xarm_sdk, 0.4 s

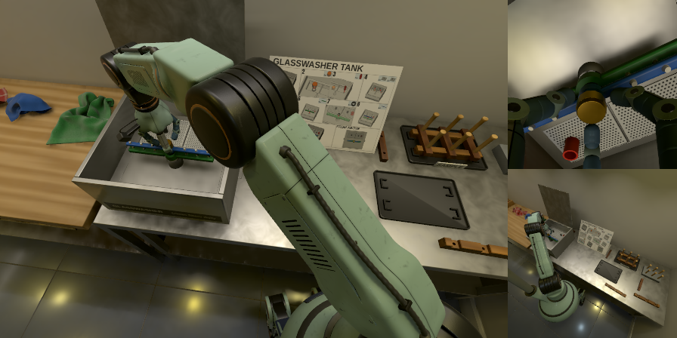R 510 392 180, 1 0 -100, 96 29 1, 42, tips 0 -29 147, 25 15 147, -25 14 146. Base. Head -8 58. Camera 41 200 736, 52 -7 -85, -14 -99 0
arm.set_servo_cartesian([510.0, 392.3, 179.7, 179.6, 0.0, 106.9])
arm.set_gripper_position(250)
arm.move_thumb(0.0, -28.6, 146.6)
arm.move_index(24.9, 14.9, 146.8)
arm.move_middle(-25.3, 14.1, 146.3)
base.move(0.0, 0.0, 0.0)
head.move(-8.0, 58.0)

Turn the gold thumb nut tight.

arm.set_servo_cartesian([510.0, 392.2, 179.3, 179.9, 0.2, 157.3])
arm.set_gripper_position(249)
arm.move_thumb(0.0, -28.5, 146.6)
arm.move_index(24.8, 14.8, 146.8)
arm.move_middle(-25.6, 14.4, 146.4)
base.move(0.0, -0.1, 0.0)
